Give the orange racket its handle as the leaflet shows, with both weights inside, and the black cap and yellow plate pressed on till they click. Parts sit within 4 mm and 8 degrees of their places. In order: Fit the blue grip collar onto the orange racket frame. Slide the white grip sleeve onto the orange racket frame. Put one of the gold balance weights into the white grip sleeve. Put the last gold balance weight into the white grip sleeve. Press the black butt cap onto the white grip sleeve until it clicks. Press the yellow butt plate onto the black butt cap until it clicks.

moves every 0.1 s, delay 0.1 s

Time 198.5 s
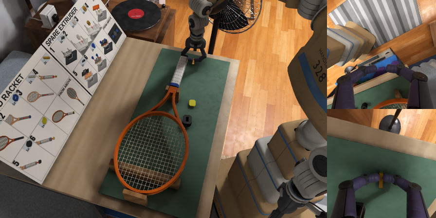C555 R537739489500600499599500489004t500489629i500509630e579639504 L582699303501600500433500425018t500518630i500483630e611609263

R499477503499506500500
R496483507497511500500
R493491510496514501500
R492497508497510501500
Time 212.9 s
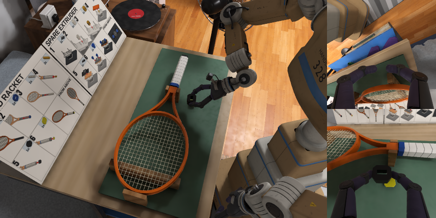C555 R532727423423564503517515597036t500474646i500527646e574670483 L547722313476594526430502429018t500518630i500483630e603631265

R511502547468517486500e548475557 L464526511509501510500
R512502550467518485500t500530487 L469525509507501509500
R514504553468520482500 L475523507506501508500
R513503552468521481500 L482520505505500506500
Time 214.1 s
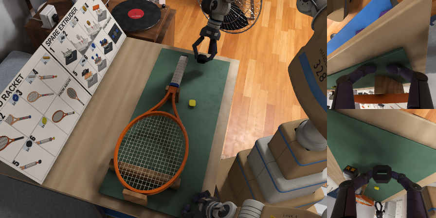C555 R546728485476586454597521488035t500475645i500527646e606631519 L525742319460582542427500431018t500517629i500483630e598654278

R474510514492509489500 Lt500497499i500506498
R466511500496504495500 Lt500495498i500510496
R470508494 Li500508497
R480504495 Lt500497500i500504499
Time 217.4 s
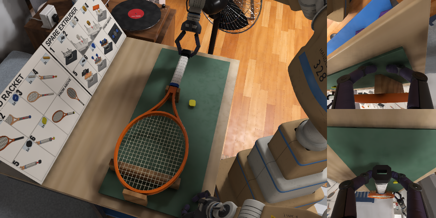C555 R527726488482581444595500470036t500474646i500527646e588648509 L525742319460582542427500431018t500518630i500483631e598654277

R499500491t500514496i500479494
hold
Lt500508505
hold
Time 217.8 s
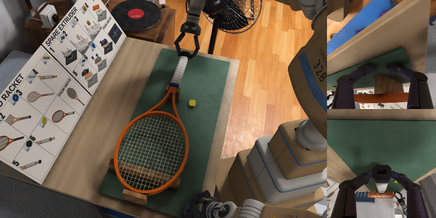C555 R526726485482581445595500469036t500474646i500527646e588648509 L525742319460582542427500431018t500518630i500483631e598654277

hold
R501501496
R500501493
R500500492
R499500492t500518494i500474491
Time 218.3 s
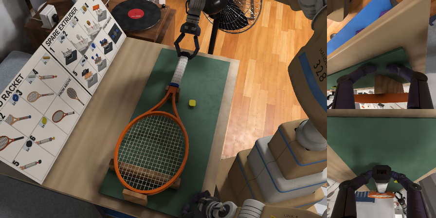C555 R526726484482581445595500469036t500474646i500527646e588648509 L525742319460582542427500431018t500518630i500483631e598654277

R498501490t500521493i500470489
R498501489t500524491i500467486
Rt500527489i500463483
Rt500529487i500460481
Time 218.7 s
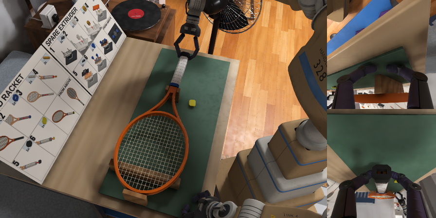C555 R526726483482582445595500469035t500474646i500525645e589648510 L525742319460582541428500431019t500518630i500483631e598654277

Rt500531486i500459479
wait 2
R500500495t500516495i500477493
R502500499t500499500i500499500 Lt500507504
Rt500498500i500502500
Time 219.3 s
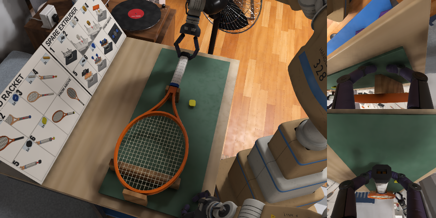C555 R526726483482582445595500469034t500475645i500525645e588648510 L525742319460582542428500431019t500518630i500483631e598654277

R502498499t500497500i500504500
R503488504t500494500i500507500 Li500495503
R504478507501499501500t500498500i500502500
R506478500505495506500i500500501
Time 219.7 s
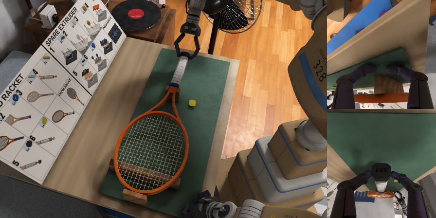C555 R526724483482581445595500469043t500470646i500529646e589647510 L524742319460582542427500431019t500518630i500482631e598654277

R507486487509490513500t500502500
R509495472515483520500
R510502460520479525500 Lt500506504i500496503
R510505453523477528500
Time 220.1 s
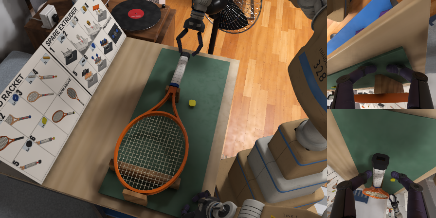C555 R528717480475585453597519484043t500470646i500530646e598640516 L525742319460582542427500431019t500518630i500482631e598654277

R510506453523477528500
R510507454524476527500t500499500
R510507454526476525500
R510507455527478523500
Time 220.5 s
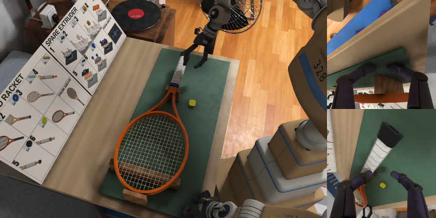C555 R532720461455584470580553528043t500470646i500530647e600639517 L525742319460582542427500431019t500518630i500482631e598654278

R510508454530478522500
R510508455532479520500e471548470
R509508457533481518500e463544461 Lt500505504
R508508461531484516500e457532454 Li500497503
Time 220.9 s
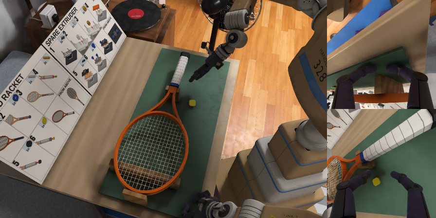C555 R536722443437576486547552572044t500469646i500530647e592656509 L525742319460582542427500431019t500518630i500482631e598654278

R506509468527486513500e463525453
R505511473526487512500e474526454
R505517479525489510500e484527458
R504521486523491508500
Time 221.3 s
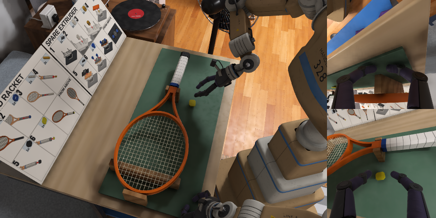C555 R538724429424565499520524595044t500469646i500530647e577668490 L524742319460582542427500431019t500518630i500482631e598653278

R502518492517495505500
R501512496510497503500
R501507499 Lt500504503
R501503500
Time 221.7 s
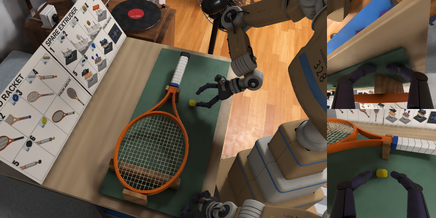C555 R539730425419558507509501600044t500469646i500530647e573675478 L525742319460582542427500431019t500518630i500482631e598653278

R501502500501500500500 Li500498502
hold
hold
hold
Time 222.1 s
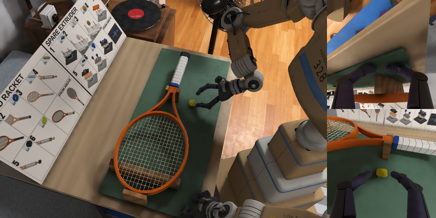C555 R539731424418557507509499600044t500469646i500530647e573675477 L524742319460582542427500431019t500518630i500482631e598653278

hold
R500502501 Lt500503502
R500502502
R500502502
hold
Li500499502
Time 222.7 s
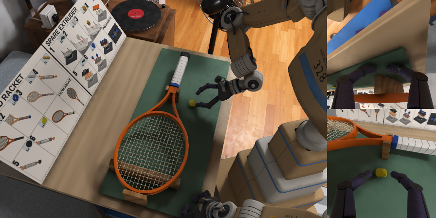C555 R539731425418557507509500600044t500469646i500530647e573675477 L524742319460582542427500431019t500518630i500482631e598654278

hold
hold
Lt500502502
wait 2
R496507500499501500500
R493512500
R492514499 Lt500502501
R493513499
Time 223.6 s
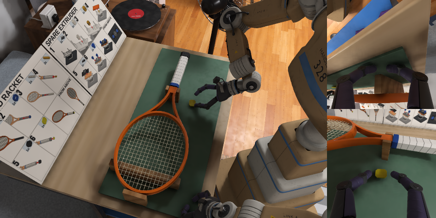C555 R537733425418557508509500600044t500469646i500530647e572674475 L524742319460582542427500431019t500518630i500482631e598654278

R494513500500501500500 Li500500502
R495512501t500504500i500495500 Lt500501502
R497508501
Rt500504500i500495500
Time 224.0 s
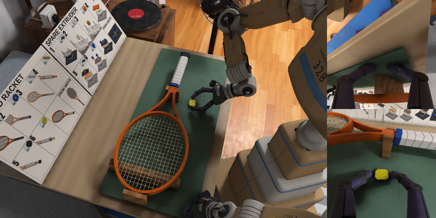C555 R534738425418557508510500599042t500470646i500529647e568672470 L524742320460582542427500431019t500518630i500483630e598654278

Rt500504500i500495500 Li500500503
Rt500504500i500495500 Lt500501501
Rt500504500i500495500
Rt500501500i500497499 Lt500500501
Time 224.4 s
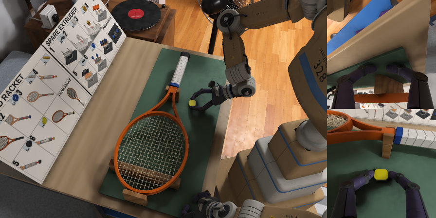C555 R534738425418557508510500599032t500475646i500523647e568672470 L525742319460582542427500431019t500518630i500483631e598653278

Rt500504499i500492498
Rt500507498i500488496
Rt500508498i500487496 Li500500502
R500501500t500510498i500487496
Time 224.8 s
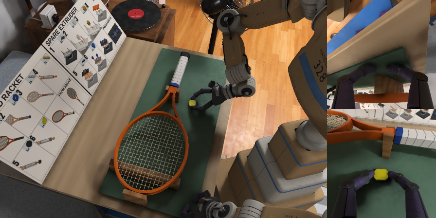C555 R534739425418557508510500599030t500475646i500522647e568672470 L525742319460582542427500431019t500518630i500483631e598653278

Rt500510497e497494503
Rt500509497e494489503
Re493488503
Re494488503
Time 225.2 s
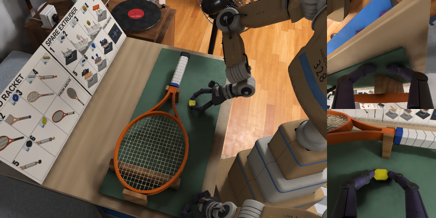C555 R534738425418557508510500599029t500476646i500522646e566670470 L524742319460582542427500431019t500518630i500482631e598653278

Re494488502 Lt500499500
R500500500
R501496500
R501490501
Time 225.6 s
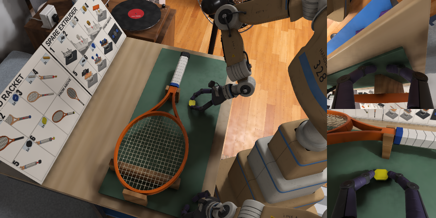C555 R534738425418557508510500599029t500476646i500522646e564666470 L524742319460582542427500431019t500518630i500482631e598654278

R501483501 Li500501502
R502478504497501499500
R506477514490505496500
R510479526483509493500
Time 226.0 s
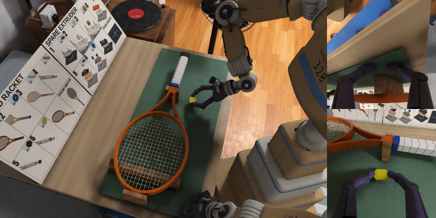C555 R534732426419558508511502599029t500476646i500522646e566665476 L524742319460582542427500431019t500518630i500482631e598654278

R514484537475512490500e529469560
R516489542472514489500e530454557
R515495533477512490500e529460545
R510498523483509493500e530474535
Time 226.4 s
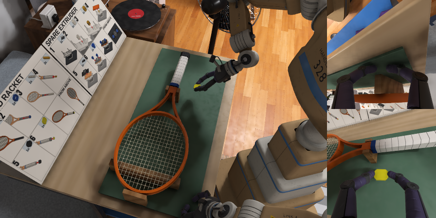C555 R539724439428570500529529591029t500476646i500522646e576653498 L525742320460582542427500431018t500518630i500483631e598654278

R508499519488506496500e528483525
R508498517489505496500e527484522
R508499516489505496500 Lt500499500
R508499516489506495500
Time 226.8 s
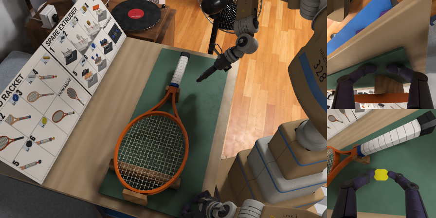C555 R542722448434575492541544580029t500476646i500522646e587645510 L525742320460582542427500431018t500518630i500483630e598654278

R510498522486508493500
R515495536477512489500
R520494548469517485500
R521493553468520481500
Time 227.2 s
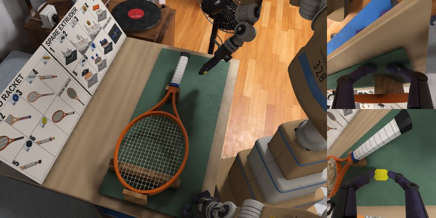C555 R546721457441579483555555563029t500476646i500522646e604638518 L524742320461582542427500431018t500517629i500483630e598654278

R513497551470522476500
R496507545474523473500
R480517538477523471500 Lt500500501
R469525535479523469500 Li500499502
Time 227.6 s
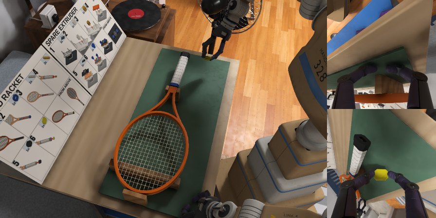C555 R551720478458583463585550517029t500476646i500522646e623632522 L525742320460582542427500431017t500517629i500484630e598654278

R466526530481521471500
R470522524485517477500 Lt500501501
R475517519489513483500
R480510513494509490500
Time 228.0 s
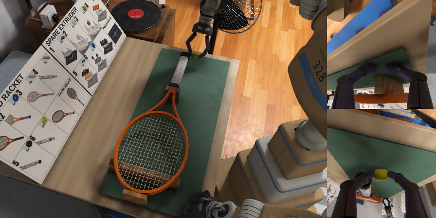C555 R538730490480583449597511480029t500476646i500522646e599639516 L525742320461582542427500431017t500516629i500483630e598654277

R485506508498505495500 Li500499503
R488503505500502498500 Lt500502502
R491501503
R495500501 Lt500503502
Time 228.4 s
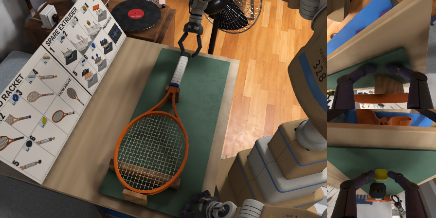C555 R531733494484582445596499472029t500476646i500522646e586644509 L525742320460582542427500431017t500516629i500483630e598654277

hold
R501501500
Lt500503502
hold
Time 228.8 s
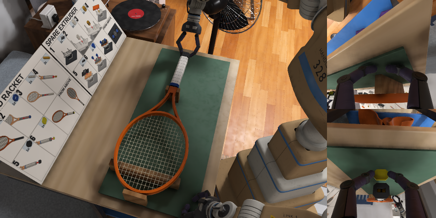C555 R529733495484582445596500472029t500476646i500522646e585644508 L525742320460582542427500431017t500517629i500483630e598654277

hold
Li500498503
R501500499 Lt500504502
R501499498
hold
Lt500504503
hold
Li500497504
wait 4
R501493497
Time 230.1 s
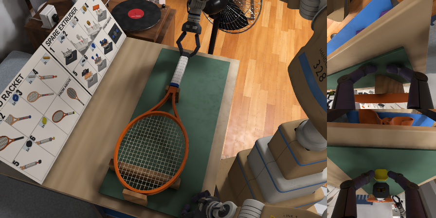C555 R529732495484582445596500472029t500476646i500522646e585644508 L525742320460582542427500431017t500517630i500484630e598654277

R501485495 Li500496504
R500484495
R500486495
R500491494
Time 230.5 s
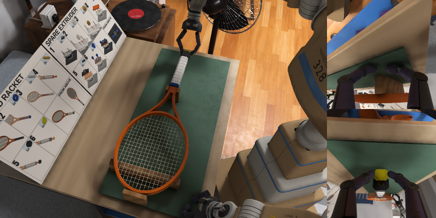C555 R529728494484582445596500472029t500476646i500522646e587641510 L525742320460582542427500431018t500518630i500483631e598654277

R499495492500499500500
R499499492
R499500492 Li500496503
R499501493
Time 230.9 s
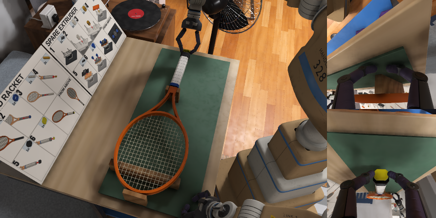C555 R528725491484582445596500472029t500476646i500522646e587640510 L525742320460582542427500431018t500518630i500483631e598654277

R499501493 Li500495503
hold
hold
hold
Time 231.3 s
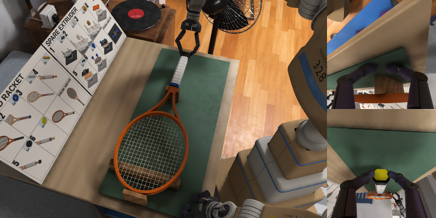C555 R528725489484582445596500472029t500476646i500522646e587640510 L525742320460582542427500431018t500517630i500483630e598654277

Rt500505499i500493498
Rt500501500i500499500
Rt500498500i500502500
Rt500496500i500504500
